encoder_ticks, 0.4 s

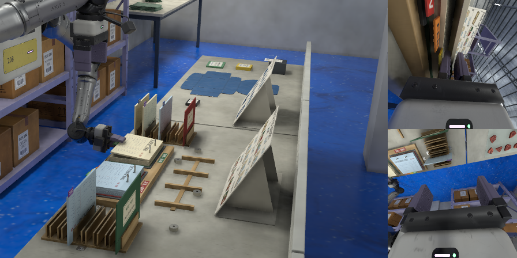R joints 106 60 -82 119 108 -105 62, 420 -280 540, 0 0 -100, 0 -100 0, 94. L joints 14 64 -99 98 -80 -83 56, 276 406 66, 100 1 -10, 10 0 100, 12. Torso joints 498. Base. Camera 921 -1575 862, -17 93 -33, 98 20 6
3254,2726,1116,3397,3277,854,2753,94,2213,2780,919,3165,1139,1109,2688,12,498,0,0,2048

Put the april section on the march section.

3254,2726,1116,3397,3277,854,2754,94,2172,2797,909,3194,1113,1065,2680,13,498,0,0,2048
